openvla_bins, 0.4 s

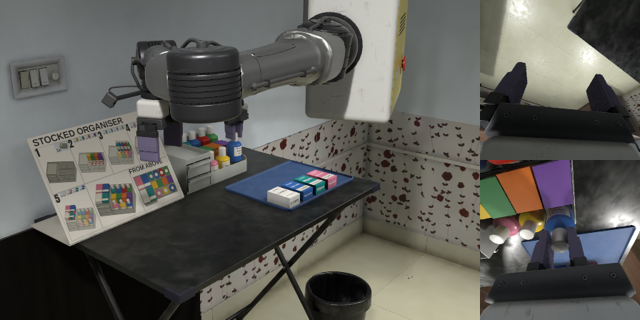R -21 -88 2027, 1 95 32, 67 -24 70, 24. L -155 -25 1168, 1 94 33, 32 -31 89, 94. Base. Camera 1467, -1 -94 -33

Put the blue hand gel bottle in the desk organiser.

127 152 137 128 128 128 52 128 128 128 128 128 128 255 128 128 128
